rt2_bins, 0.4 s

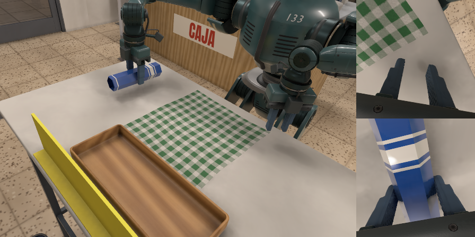R 428 -285 51, 1 1 -100, 6 100 1, 52. L 291 179 62, 0 0 -100, -71 70 0, 33. Base. Camera 880 354 498, -57 -53 -62, -72 69 7

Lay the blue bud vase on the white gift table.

0 124 162 148 128 128 83 156 128 128 128 128 128 128 179 128 128 128
